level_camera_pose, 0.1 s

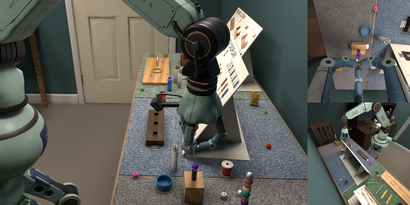R 96 409 539, 0 100 0, 51 0 86, 9, tips 0 -13 132, 11 5 132, -11 6 132. Base. Camera 548, 0 47 88, 100 0 0
R524602385500600500551500586009t500500500i500500500m500500500 B500500500

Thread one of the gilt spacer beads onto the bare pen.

R524609385500600500551500586000t500502499i496499498m504498497
